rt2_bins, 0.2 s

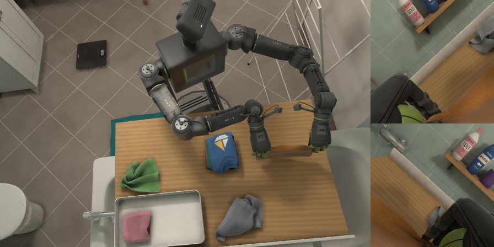R 565 83 997, 20 -4 -98, 96 -19 21, 1, tips 14 35 125, 22 51 126, 2 50 126, -13 46 122, -28 49 109. L 635 275 997, 18 -11 -98, -85 49 -21, 2, tips 15 -35 125, 21 -52 126, 5 -52 127, -13 -47 121, -28 -49 109. Base. Camera 805 -252 2248, -38 6 -92, 41 90 -11

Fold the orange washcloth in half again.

0 141 123 131 128 124 128 255 128 128 128 128 128 128 128 128 128 128 128 128 128 128 128 140 123 131 126 125 128 255 128 128 128 128 128 128 128 128 128 128 128 128 128 128 128 128 128 128
